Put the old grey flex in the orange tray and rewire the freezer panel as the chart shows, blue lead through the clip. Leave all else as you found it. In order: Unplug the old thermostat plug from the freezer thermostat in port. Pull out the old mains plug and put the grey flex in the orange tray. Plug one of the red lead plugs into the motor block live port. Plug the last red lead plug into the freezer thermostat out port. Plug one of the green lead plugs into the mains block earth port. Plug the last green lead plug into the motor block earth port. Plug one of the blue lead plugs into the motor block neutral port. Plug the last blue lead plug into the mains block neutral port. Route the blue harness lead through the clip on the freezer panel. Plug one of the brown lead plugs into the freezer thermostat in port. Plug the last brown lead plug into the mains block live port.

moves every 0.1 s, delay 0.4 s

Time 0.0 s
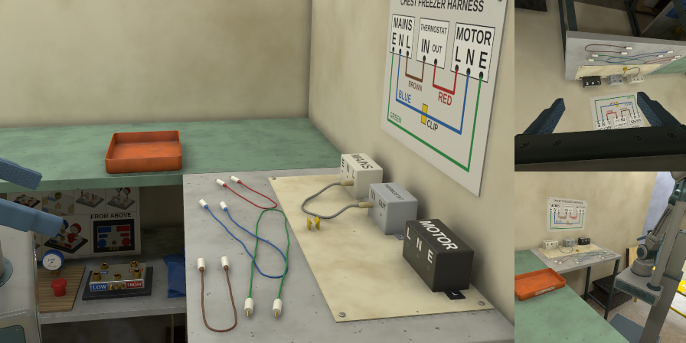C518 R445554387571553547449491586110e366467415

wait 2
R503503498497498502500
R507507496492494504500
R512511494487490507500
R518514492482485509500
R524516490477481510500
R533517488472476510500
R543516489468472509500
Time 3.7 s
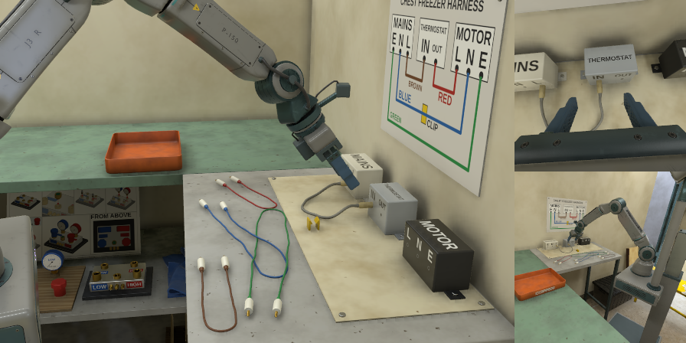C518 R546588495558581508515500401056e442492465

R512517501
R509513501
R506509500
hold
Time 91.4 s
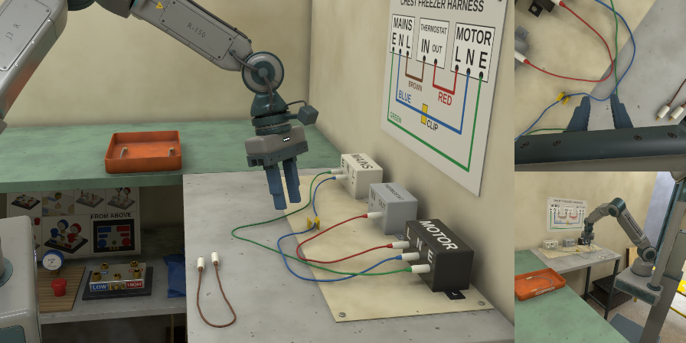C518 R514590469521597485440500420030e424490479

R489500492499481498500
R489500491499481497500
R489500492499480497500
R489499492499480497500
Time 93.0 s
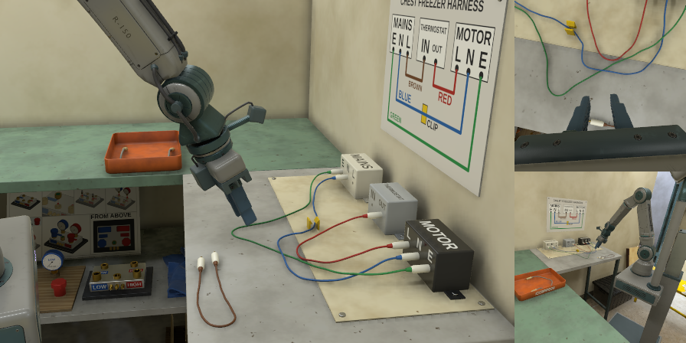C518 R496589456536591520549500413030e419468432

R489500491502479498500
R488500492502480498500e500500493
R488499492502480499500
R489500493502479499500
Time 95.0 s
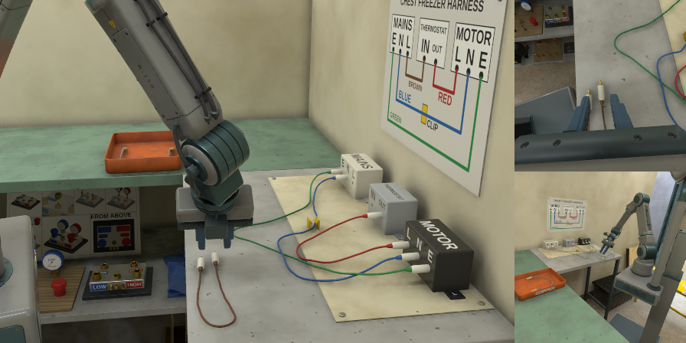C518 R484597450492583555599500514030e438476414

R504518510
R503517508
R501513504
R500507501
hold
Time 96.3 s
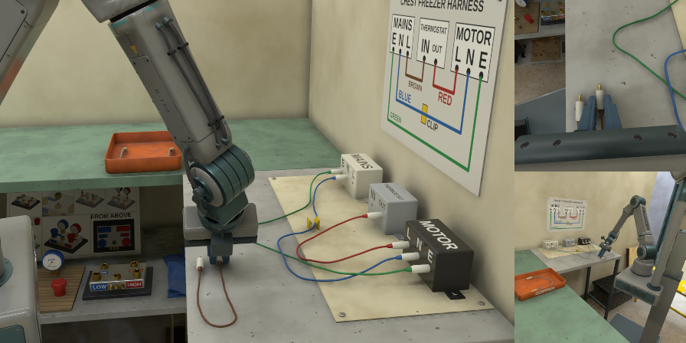C518 R485607454492583555599500514011e446482413

R505474504500509500500
R506471505500514500500
R511474508500518500500
R517480512500519500500
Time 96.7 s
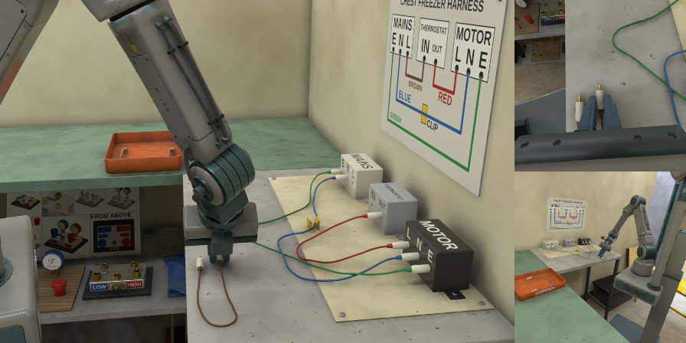C518 R486604454493583555599500513011e444480414

R523489517501519500500
R527496520501519499500
R529500522500519499500
R530501522500519500500
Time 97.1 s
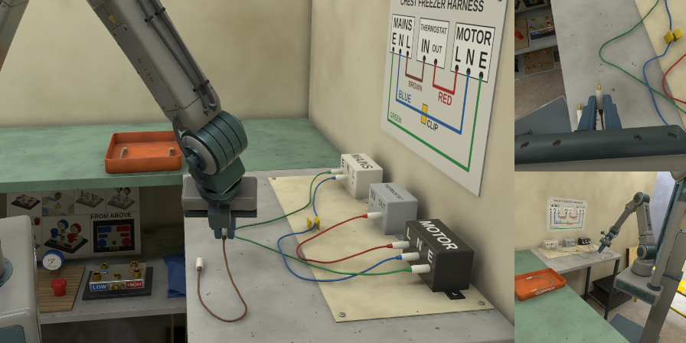C518 R489594457504584555600500492011e434474417

R530501522500520500500
R530501521500520499500
R529500522500519499500
R529501522500519500500
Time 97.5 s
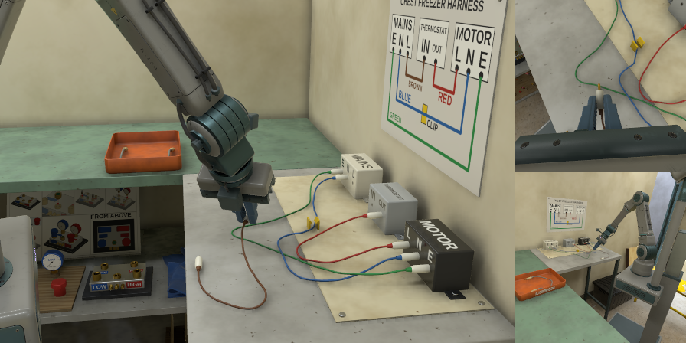C518 R500592465519583552594500466010e436475421

R530501522500519500500
R530500522500519499500
R530500522500519499500
R530500522500520499500
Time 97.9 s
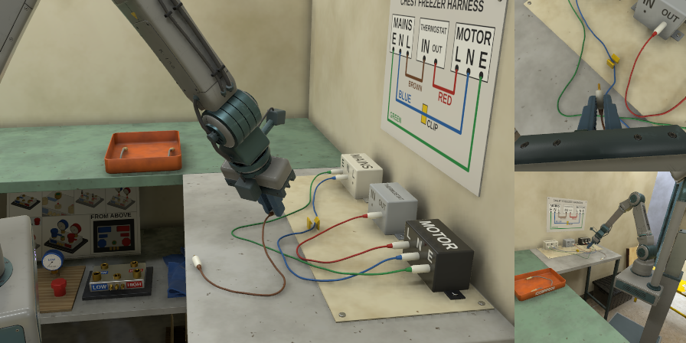C518 R512593475532583545581500441010e440478429

R530501522500520499500
R530501521500519499500
R530503519500519499500
R529506517500519500500
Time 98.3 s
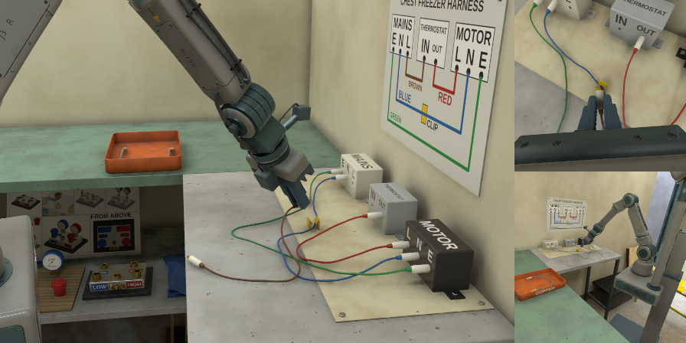C518 R525593484543584535562501422010e442482444

R527510513500518499500
R525512509500517499500
R520512504500513499500
R514509503500509500500
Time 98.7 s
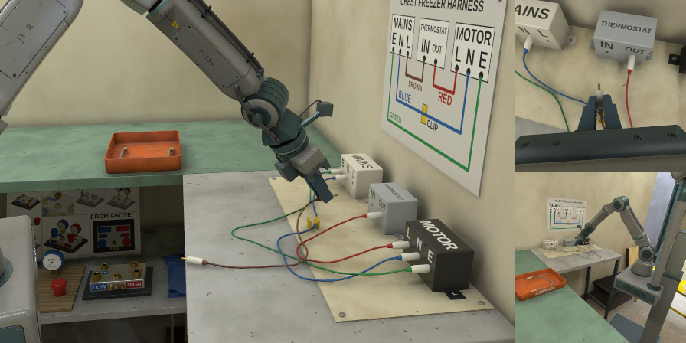C518 R537595492551583521538501408010e440492469

R507505500500505500500
hold
hold
hold
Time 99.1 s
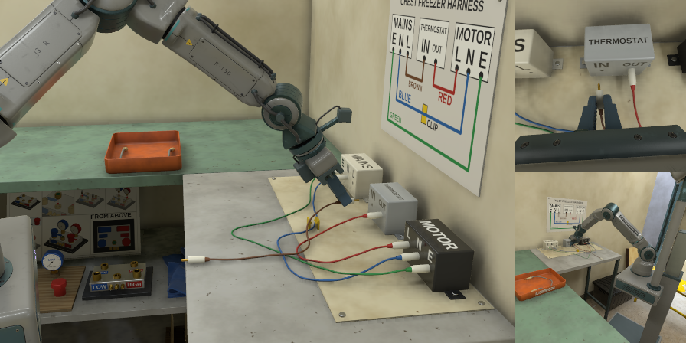C518 R546600496554583510518500402010e440505483

hold
hold
hold
hold
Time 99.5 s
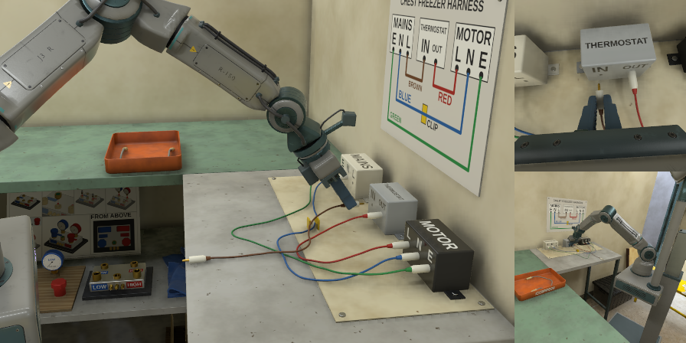C518 R547601496554583508515500401010e440506484

hold
hold
hold
hold
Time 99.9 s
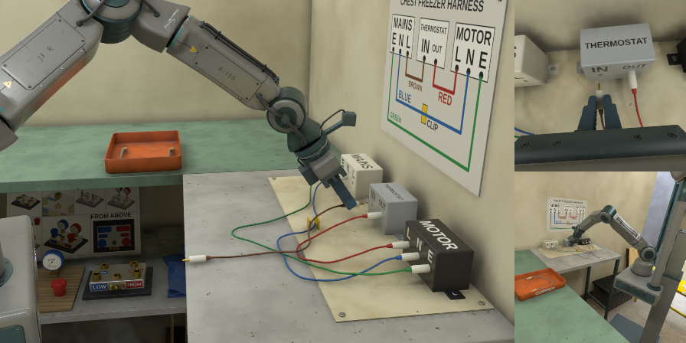C518 R547601496554583508515500401010e440506484

hold
R505500499500500502500
R509499498500500503500
R512500499
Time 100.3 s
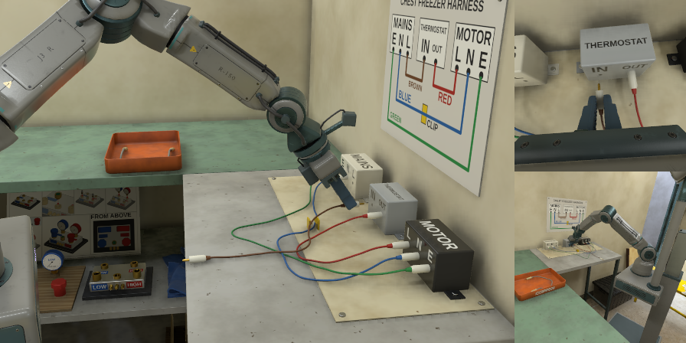C518 R547601496554583508515500401010e440506484

R511500501
R511500502
R511499501
R509499502500500499500
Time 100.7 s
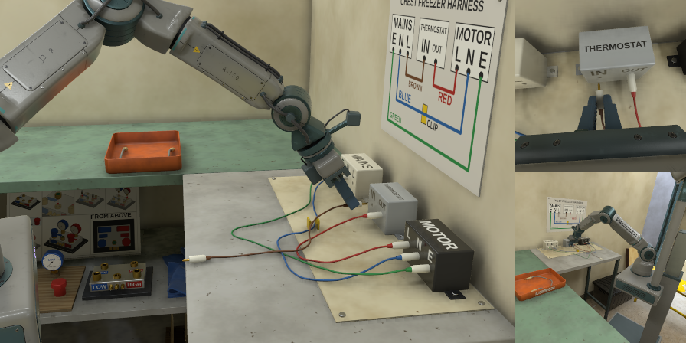C518 R550600495552585508515500401010e442508484

hold
hold
hold
R507499502
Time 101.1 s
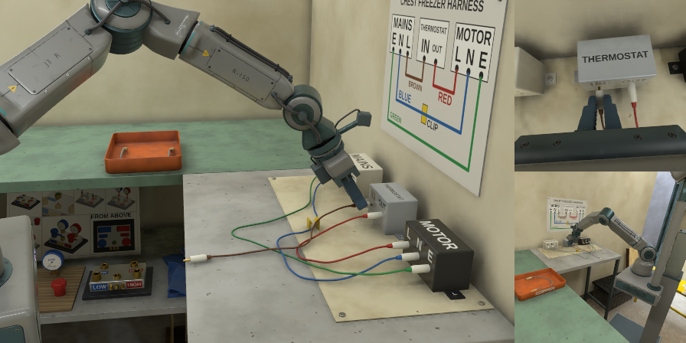C518 R553601496551586508515500401010e445511484

R508499502
hold
hold
hold
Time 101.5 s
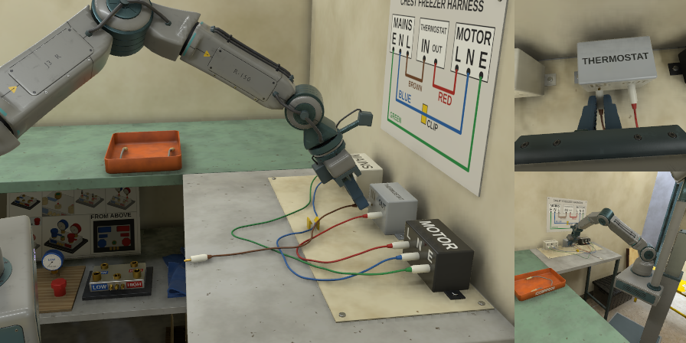C518 R553601496551586507515500401010e445511484

R501499501e497501503
R498499500e496499503
R497499500e497497501
Re499497499
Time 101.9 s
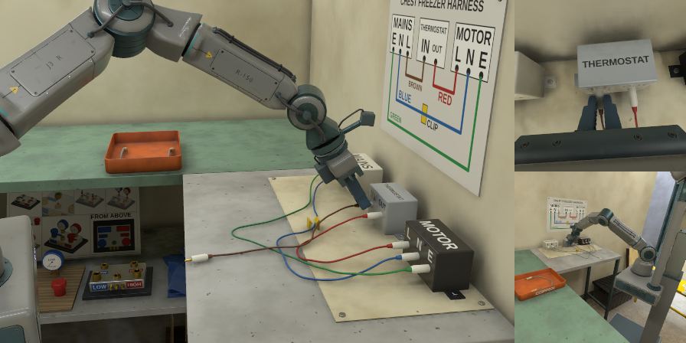C518 R554601496551586508515500401010e445512484

hold
R498498500
R498498500500500501520
R499498500
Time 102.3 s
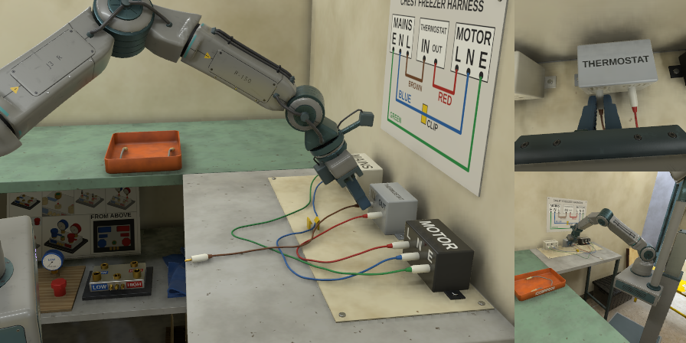C518 R554601496552585508515500401010e444511485

R499497500
R497491500500499500500
R492484499500498500500
R489480498500492500500
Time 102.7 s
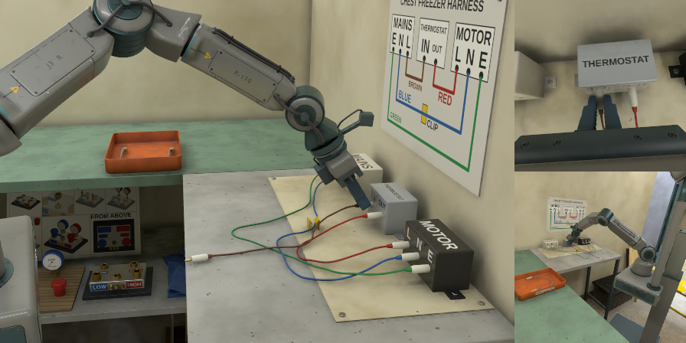C518 R554601496552585508515500401013e444512485

R489482497500486500500
R492483497500482500500
R491484498500480500500
R489487497500480500500
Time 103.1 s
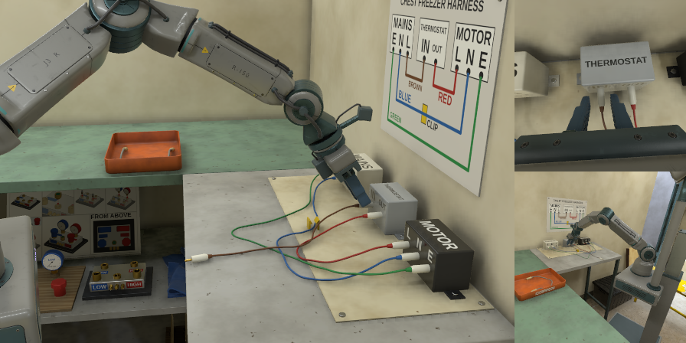C518 R552596496552585509517500402030e442506482

R488490495500480500500
R486494493500480500500
R484498491500480501500e504487473
R483501490500481501500e504490475
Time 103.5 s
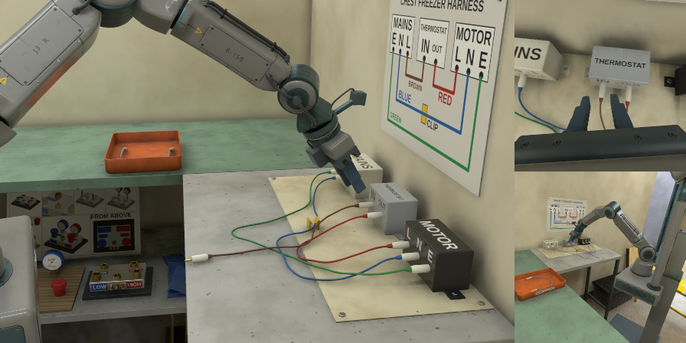C518 R548589495548585522542500409030e443495469

R483502490500481500500e504491475
R483501490500480500500
R483500489500480500500
R483501490500480501500
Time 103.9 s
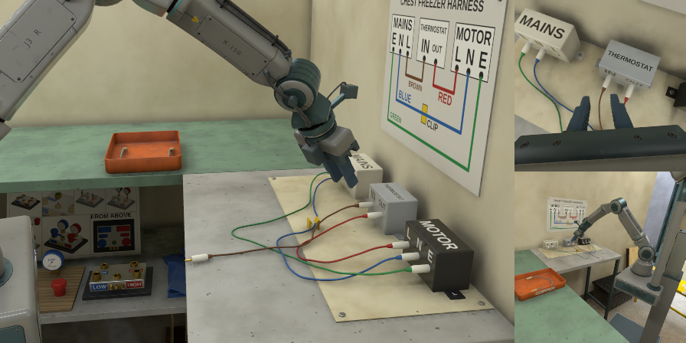C518 R542587492540585535566500425030e445489457

R483501490500480501500
R483501490500480500500
R483501490500480500500
R483501490500480501500
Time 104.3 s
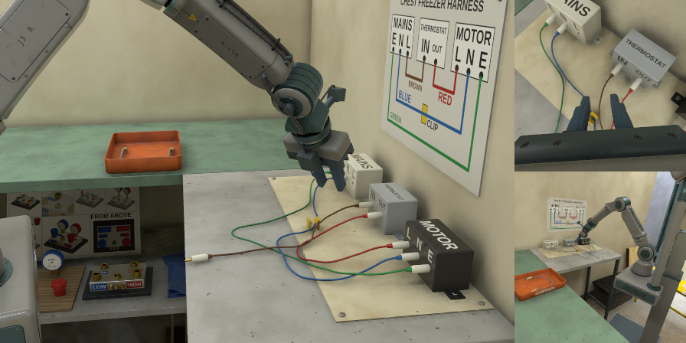C518 R535587488529584545584500446030e447486448

R483501490500481501500
R483501490500481500500
R483500490500480500500
R483500490500480501500
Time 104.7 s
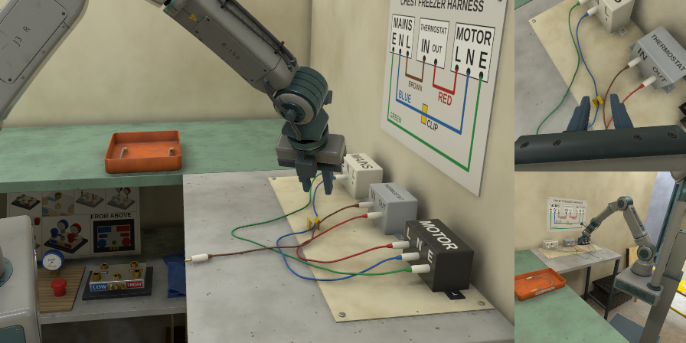C518 R528587484515584551596500472030e449486442

R483501490500480501500e504503497
R483501490500480500500
R483501490500480500500
R483501490500481501500
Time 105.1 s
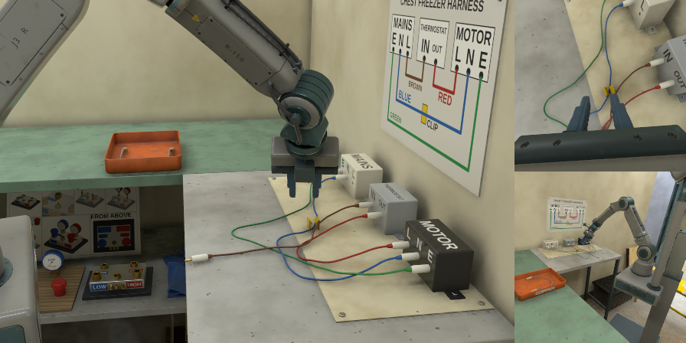C518 R521587479500584554600500500030e450486438

R483501490500481501500
R483500491500480500500
R483500491500480500500
R483500490500480501500
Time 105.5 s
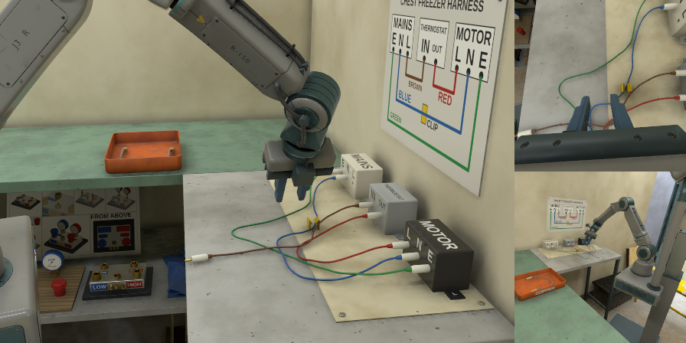C518 R514588475485584552596500528030e452487436

R483501490500480501500
R483501490500481500500
R483500490500481500500
R483500490500480500500
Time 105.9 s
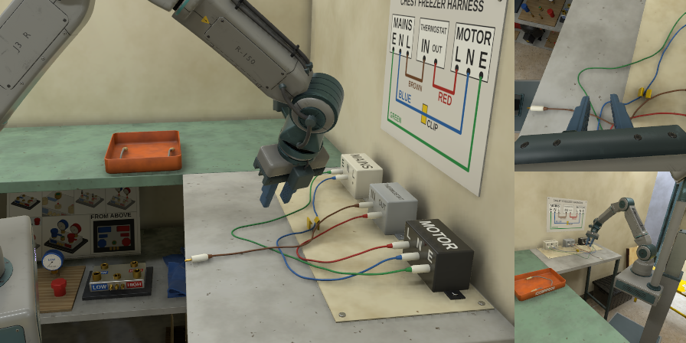C518 R507588471471584546584500554030e453488435

R483500490500480501500
R483500491499480501500
R483500490499480500500e497498506
R483501491500480500500
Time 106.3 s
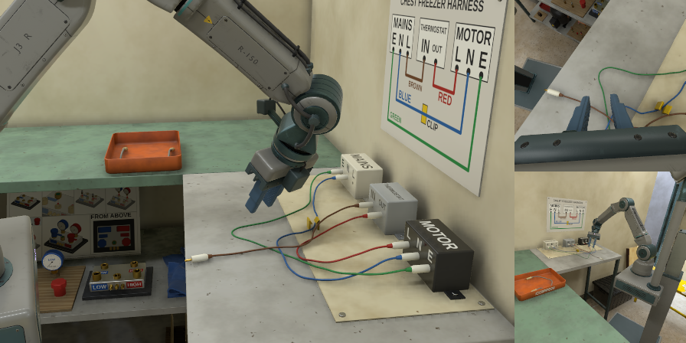C518 R500588466460584536566500575030e453488435

R483501490500481501500
R483500490500481501500
R483500490500480500500
R483501491500480500500
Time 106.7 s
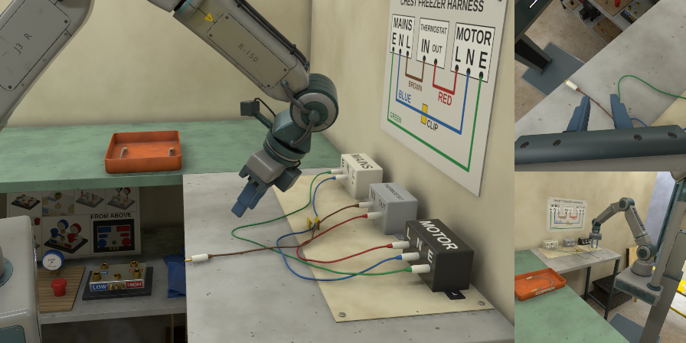C518 R493588462451584523542500591030e452487436

R485504492500480500500
R488508494499481501500e502501495
R491513496499481501500e508505490
R494516497500481500500e510507491
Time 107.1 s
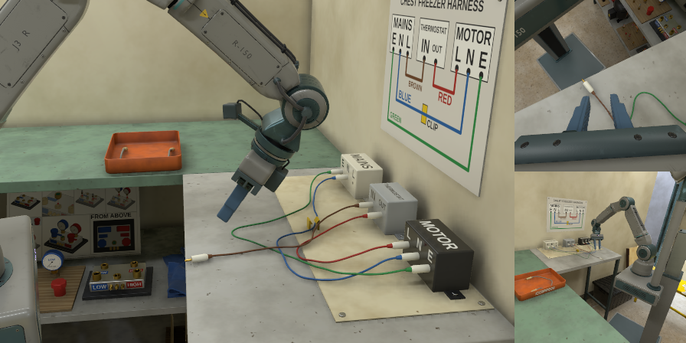C518 R486589458446584508515500599030e450485437

R495516498500482500500e510507494
R496512499500486500500e508507496
R498509499500491500500e506505497
hold
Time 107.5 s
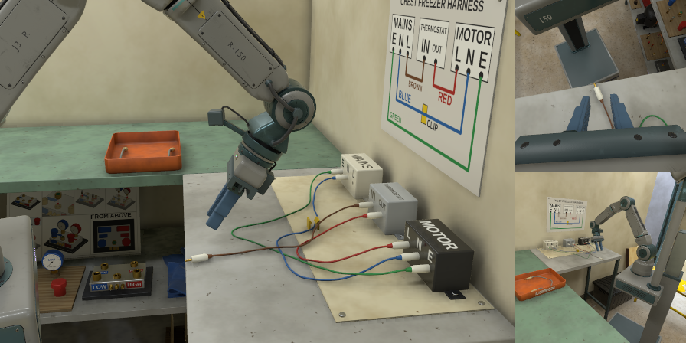C518 R482592456445584495491500600030e451486435

hold
R500500500500500500500
hold
R499502500
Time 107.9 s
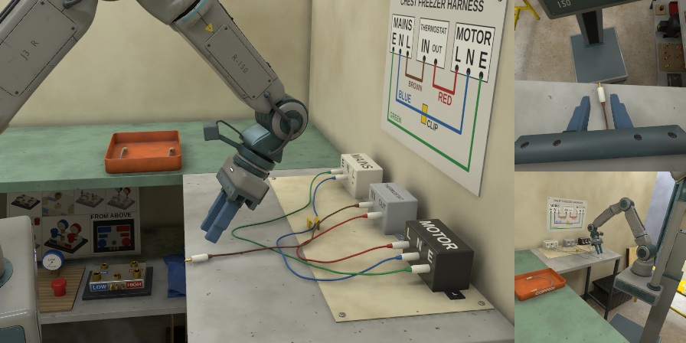C518 R480597455448584484470500595030e454489433

R496510499500497500500e504504496
R492518498500495500500e509508493
R492522497500495500500e512510491
R494521498500496500500e512511491
R497513499e508508494
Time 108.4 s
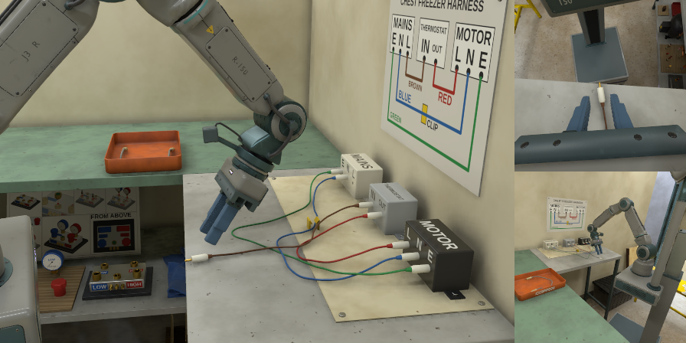C518 R480599455448584483468500595030e455489433

Re503503497
hold
R500500500500500500470
hold
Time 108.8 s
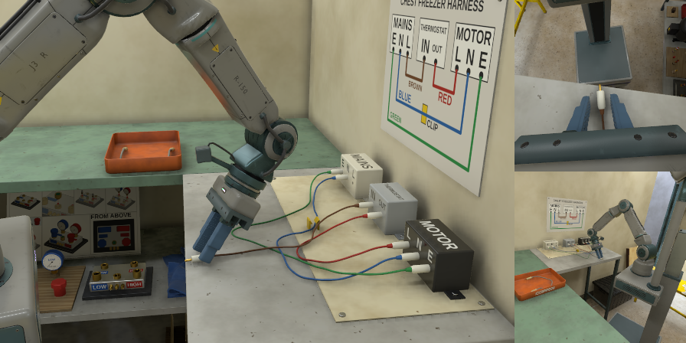C518 R477607454449584480463500593030e459493429

hold
hold
R500498501
R500491503500502500500e498497494
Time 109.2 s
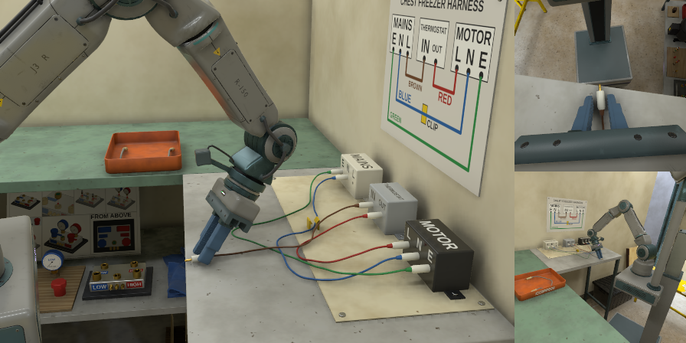C518 R477607454449584480463500593011e460493429

R500483505500504500500e496495488
R501476505500510500500
R501473506500516500500
R501471507500519500500
R500470508500520500500
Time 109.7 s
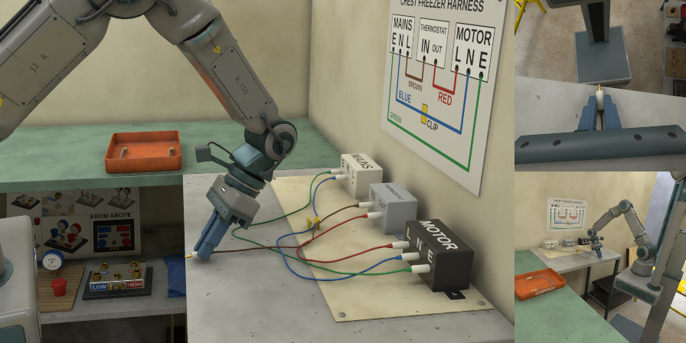C518 R477603455449584481465500594010e459492427

R501469508501520500500
R501469508501520500500
R501469508500520501500
R501470509500520501500
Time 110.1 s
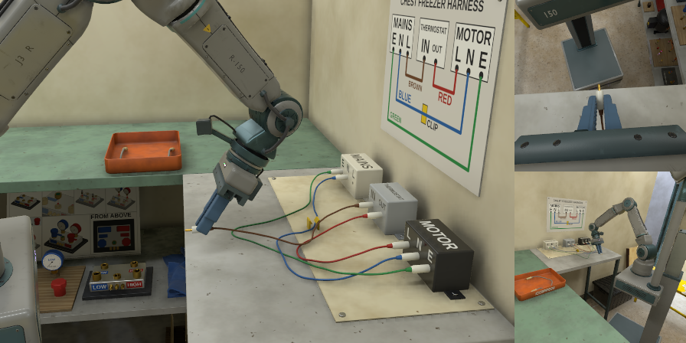C518 R478592458446584494490501599010e453487424

R501472511500520500500
R502475513500520500500
R502478517500520500500
R503480520501520500500
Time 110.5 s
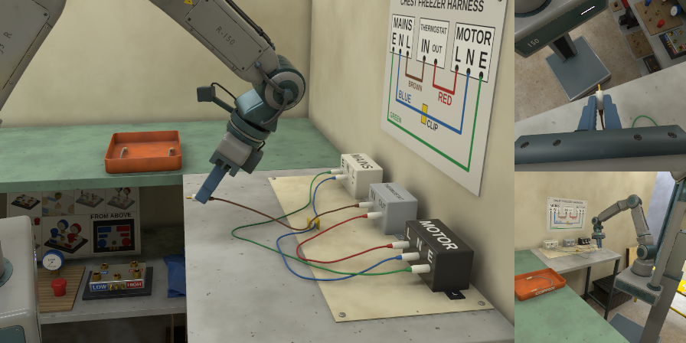C518 R478579462446584510518500598010e445481421

R503482522501520500500
R503485524501520500500
R504488527500520500500
R504489529500520500500
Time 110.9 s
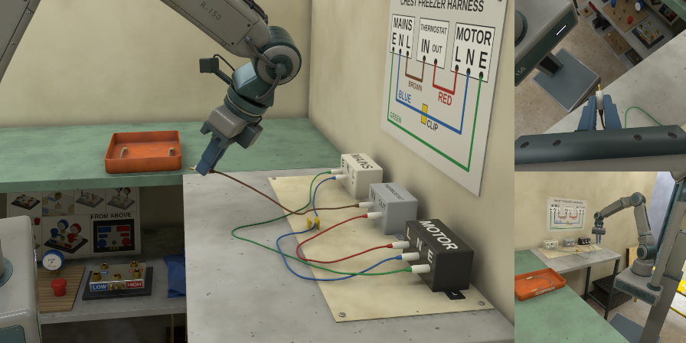C518 R479569468451584525545500589010e438476421

R505490529500520500500
R506491529501520500500
R509494527501520500500
R512497524500520500500
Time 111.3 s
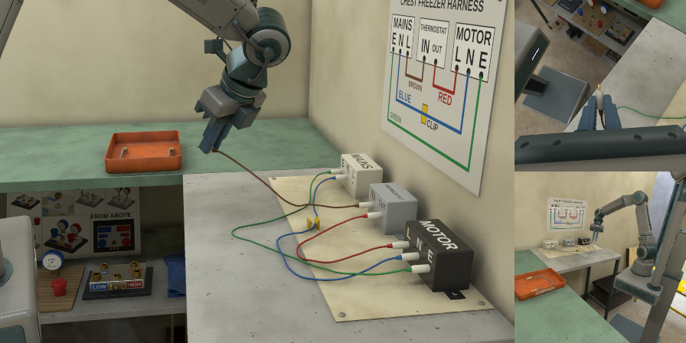C518 R480564479460584537569500573010e433474423

R517500521500520499500
R520503520500520499500
R523506518500520500500
R525508516500520500500
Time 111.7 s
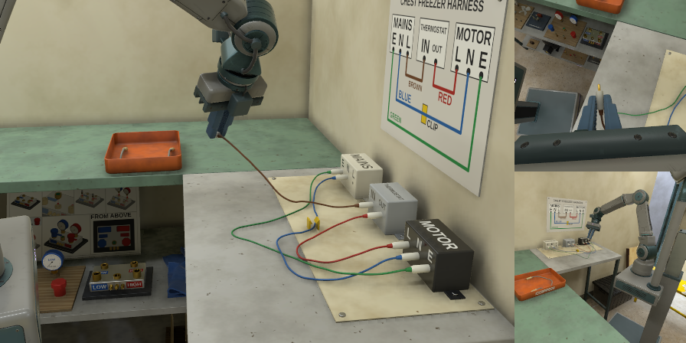C518 R483561490472584547587501550010e431472425

R526509515500520499500
R526509515501520499500
R527509516501520499500
R526509516500520500500
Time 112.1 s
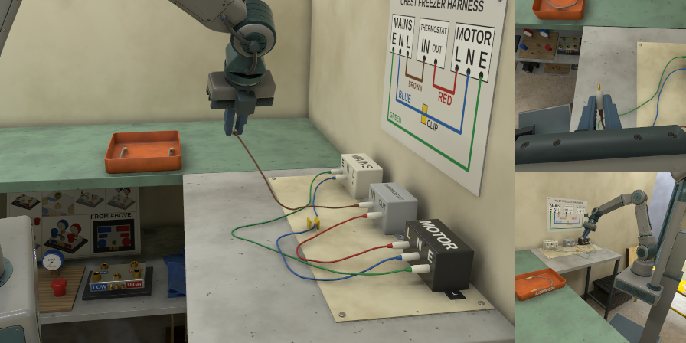C518 R492563498486584553597501524010e433474428

R526509516500520500500
R526509515500520499500
R526509515500520499500
R525508516500520499500
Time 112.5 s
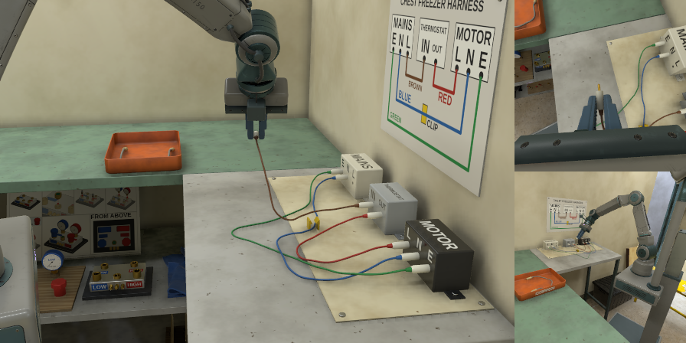C518 R503567505502584555600501495010e436476432

R526509516500520499500
R526509516500520499500
R526509516500520500500
R526508516500520500500
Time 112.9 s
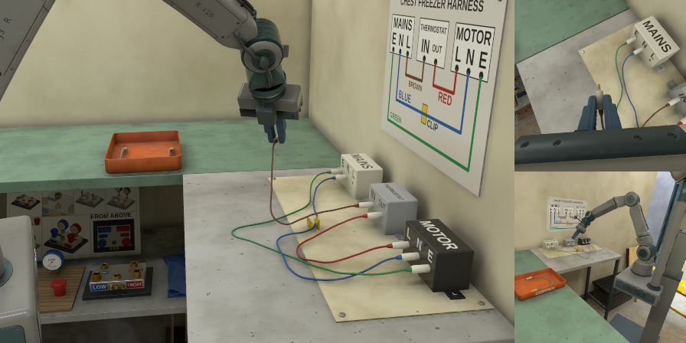C518 R513571512518584552594500467010e439479439

R526508515500520499500
R525510515500520499500
R522512513500520499500
R520516511500520500500
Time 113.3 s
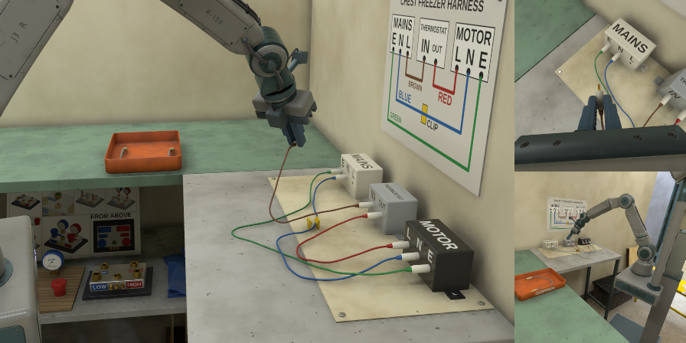C518 R524575519531584545581501442010e441483451

R517521507500520499500
R514525505500520499500
R512527503500520499500
R512528502500520500500
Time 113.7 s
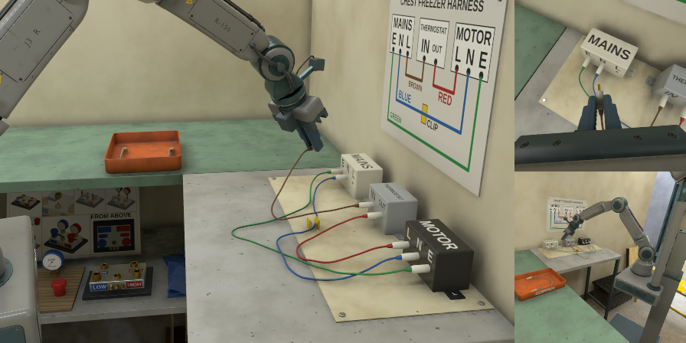C518 R534580524543584534561500421010e440491466

R511528501500519500500
R510526501500518500500
R507520501500514499500
R505514501500510499500
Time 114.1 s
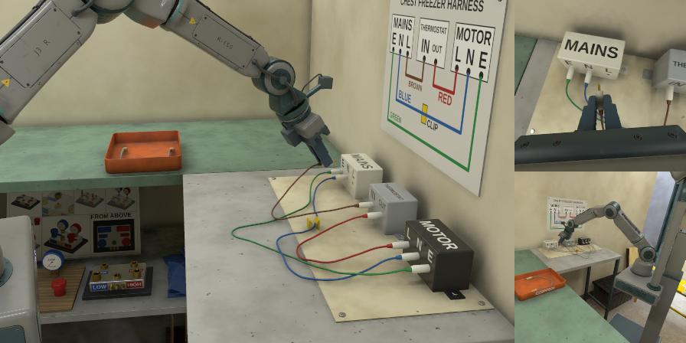C518 R539592526551584520537500407010e439501481

R503506500
R501502500
hold
hold
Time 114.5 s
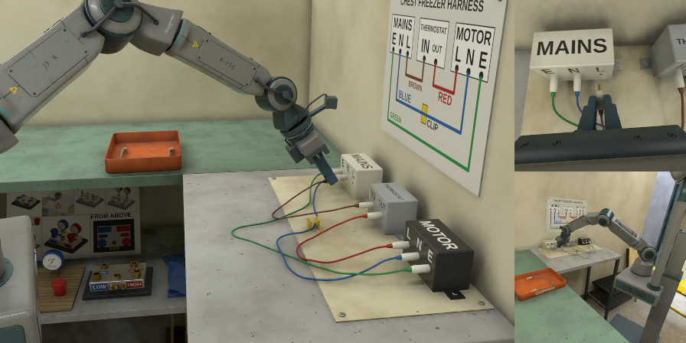C518 R542601526554584509517500401010e437513491

R505500499500500501500
R510500499
R512501499
R511500501
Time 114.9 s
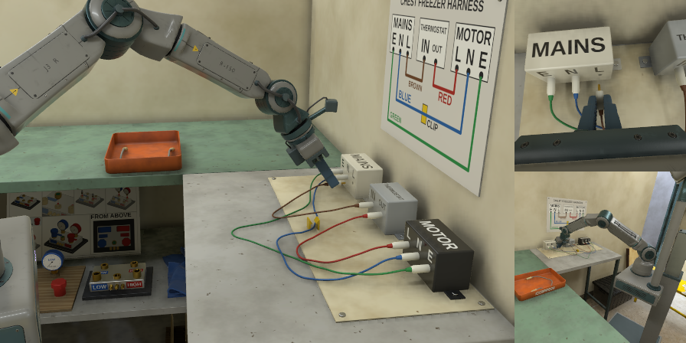C518 R543601526554584508515500401010e437514491

R510499501
R510500501
R511500501
R511500502
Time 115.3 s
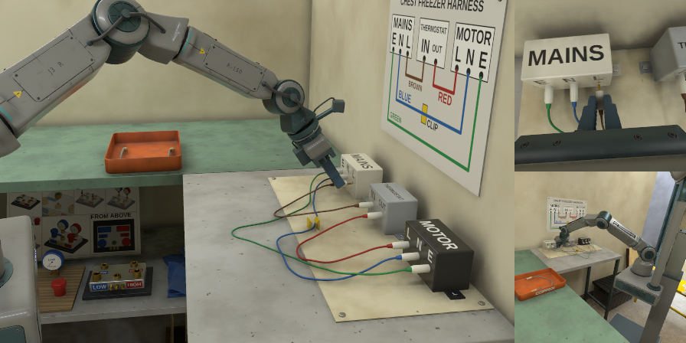C518 R547601526554584508515500401010e441516491

hold
R508501502
hold
hold
